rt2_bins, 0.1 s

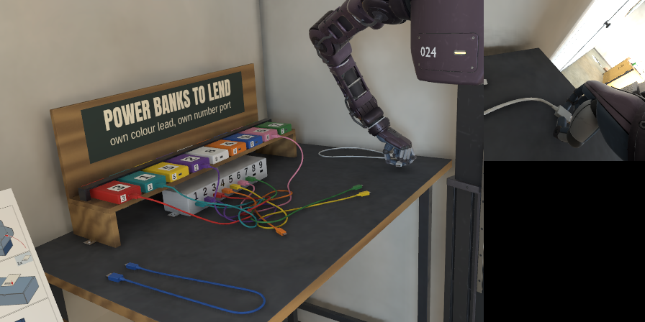R -226 -423 850, 0 0 -100, -50 86 0, 6, tips 14 26 90, 15 50 91, 6 38 53, -8 35 47, -18 35 43. Base. Camera 836 576 1322, -47 -84 -29, -86 51 -9

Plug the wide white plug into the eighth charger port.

0 133 127 128 128 128 115 255 128 128 128 128 128 128 128 128 128 128 128 128 128 128 128 128 128 128
